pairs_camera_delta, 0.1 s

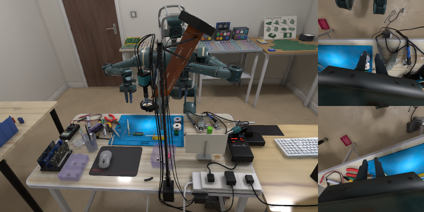R -217 -36 1334, 3 92 38, 97 6 -23, 20. L 163 -61 1246, 1 91 41, 95 12 -30, 24. Base. Camera 771, -6 -84 -54

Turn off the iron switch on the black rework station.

R: position x=+0 y=+0 z=+0 rotation rx=+0.0 ry=+0.0 rz=+0.0 | L: position x=+0 y=+0 z=+0 rotation rx=+0.0 ry=+0.0 rz=+0.0 | base forward=+0 left=+4 turn_left=-0.2
